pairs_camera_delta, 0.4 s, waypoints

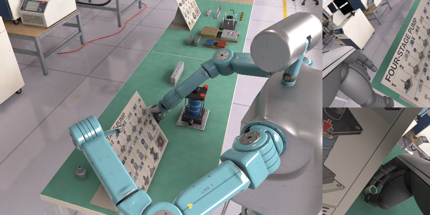R -43 85 1443, 0 79 61, -80 -37 47, 16, tips 15 29 125, 24 59 126, 6 61 126. L -214 145 909, 11 73 68, 61 49 -62, 44, tips 15 -6 124, 15 -87 125, 6 -44 74. Base. Camera 1783, 0 -79 -62

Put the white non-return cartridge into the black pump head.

R: position x=+0 y=-5 z=-4 grip=-16 thumb thumb_x=+1 thumb_y=+14 thumb_z=-3 index index_x=-1 index_y=-4 index_z=-2 middle middle_x=+0 middle_y=-7 middle_z=-3 | L: grip=-1 thumb thumb_x=+0 thumb_y=+0 thumb_z=+0 index index_x=+0 index_y=+0 index_z=+0 middle middle_x=+0 middle_y=+0 middle_z=+0 | base forward=+0 left=+0 turn_left=+0.0
